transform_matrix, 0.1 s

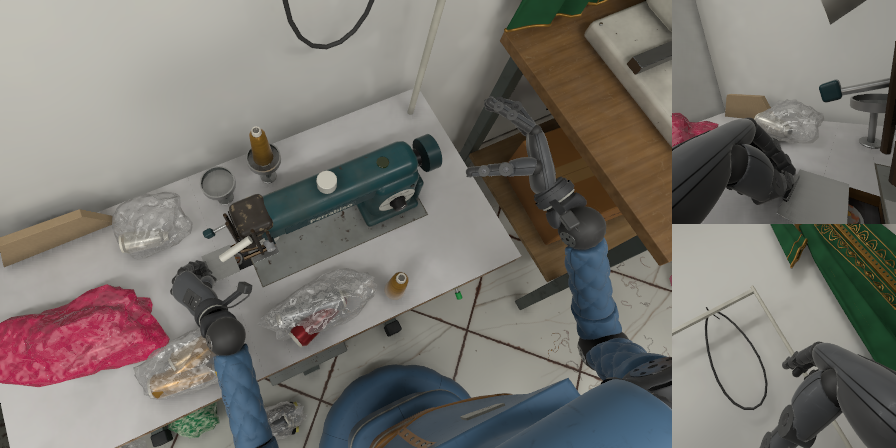R 530 -252 1114, 69 72 -11, 69 -59 43, 96, tips 17 -13 122, 29 106 124, 6 107 125, -18 107 121. L 628 302 781, 54 -24 -81, -68 -69 -25, 0, tips 17 -43 122, 24 -52 125, 6 -50 124, -13 -41 61. Camera 260 156 1826, 31 -15 -94, -42 -91 1
right matrix: -0.244 0.686 0.685 0.530 0.366 -0.589 0.720 -0.252 0.898 0.427 -0.108 1.114; gripper: 0.096; thumb: 0.017 -0.013 0.122; index: 0.029 0.106 0.124; middle: 0.006 0.107 0.125; ring: -0.018 0.107 0.121
left matrix: 0.494 -0.681 0.541 0.628 -0.688 -0.686 -0.237 0.302 0.532 -0.255 -0.807 0.781; gripper: 0.000; thumb: 0.017 -0.043 0.122; index: 0.024 -0.052 0.125; middle: 0.006 -0.050 0.124; ring: -0.013 -0.041 0.061

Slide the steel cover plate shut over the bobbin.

right matrix: -0.245 0.686 0.685 0.531 0.367 -0.589 0.720 -0.252 0.898 0.428 -0.107 1.114
left matrix: 0.494 -0.683 0.538 0.628 -0.688 -0.686 -0.239 0.281 0.532 -0.252 -0.808 0.780; thumb: 0.021 -0.070 0.108; index: 0.023 -0.036 0.117; middle: 0.006 -0.036 0.116; ring: -0.013 -0.042 0.059
